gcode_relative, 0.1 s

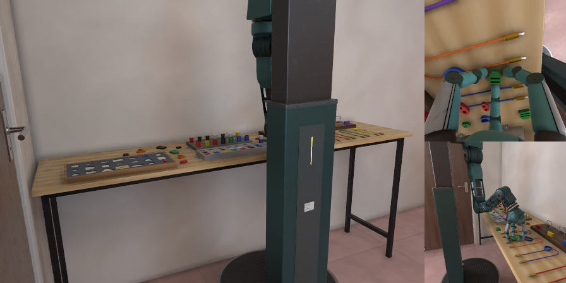R 219 -345 16, 0 0 -100, -66 75 0, 35, tips 0 -26 153, 23 13 153, -22 13 153. Base. Camera -1042 831 426, 87 -44 -24, -46 -89 -3

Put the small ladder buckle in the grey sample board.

G91 G1 X0.0 Y0.0 Z0.0 A0.0 B0.0 C0.0 S23.5
